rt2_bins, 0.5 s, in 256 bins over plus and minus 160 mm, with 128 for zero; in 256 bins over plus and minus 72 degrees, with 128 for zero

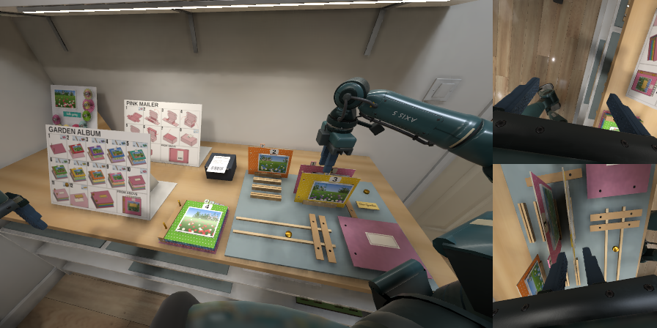R 404 -393 203, 0 0 -100, -93 37 0, 26. L 375 325 220, 10 15 -98, 86 -51 1, 108. Base. Camera 111 -30 511, 75 -27 -61, -34 -94 0

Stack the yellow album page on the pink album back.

0 122 102 130 128 128 118 195 128 128 128 128 128 128 5 128 128 128
